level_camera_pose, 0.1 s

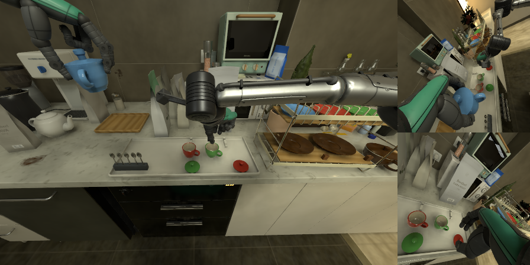R 52 256 339, 8 99 15, 44 -17 88, 30, tips 15 24 124, 23 69 125, 7 69 125, -10 40 66, -21 39 60. L -229 55 299, 6 100 4, -82 7 -57, 53, tips 16 -11 124, 24 -79 125, 6 -80 125, -10 -43 56, -22 -42 51. Base. Head 0 30. Camera 469, 0 59 81, 100 0 0
R513564335508599515544483588030t500500500i500500500m500500500r500500500l500500500 L443514325506600504418507443053t500500500i500500500m500500500r500500500l500500500 B500500500 E500500

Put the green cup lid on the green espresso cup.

R503574338510598515552482583030i500501500l501500500 L443514325506600504418507443038t501478497i499512498m500512497
